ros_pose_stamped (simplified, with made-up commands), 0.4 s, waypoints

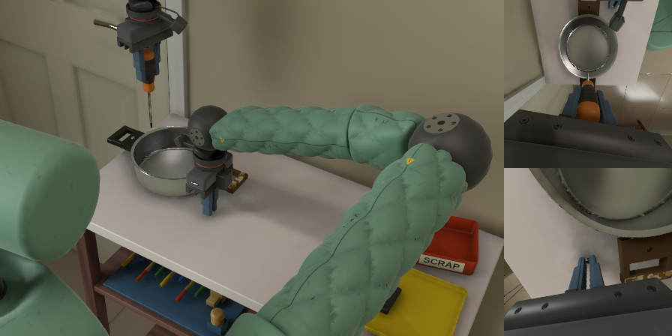R 676 128 20, 0 0 -100, 100 2 0, 7. L 749 335 249, 0 1 -100, -98 19 0, 28. Base. Camera -202 -455 972, 68 38 -62, 51 -86 4
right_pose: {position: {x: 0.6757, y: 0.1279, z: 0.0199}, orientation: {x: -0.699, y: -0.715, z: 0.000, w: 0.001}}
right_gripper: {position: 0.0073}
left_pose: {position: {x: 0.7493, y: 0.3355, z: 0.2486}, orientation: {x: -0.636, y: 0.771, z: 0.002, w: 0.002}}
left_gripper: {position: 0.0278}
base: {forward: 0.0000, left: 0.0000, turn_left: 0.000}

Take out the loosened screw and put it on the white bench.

right_pose: {position: {x: 0.6761, y: 0.1280, z: 0.0203}, orientation: {x: -0.699, y: -0.715, z: 0.000, w: 0.001}}
right_gripper: {position: 0.0263}
left_pose: {position: {x: 0.7493, y: 0.3355, z: 0.2488}, orientation: {x: -0.636, y: 0.771, z: 0.002, w: 0.002}}
left_gripper: {position: 0.0000}
base: {forward: 0.0000, left: -0.0001, turn_left: 0.000}
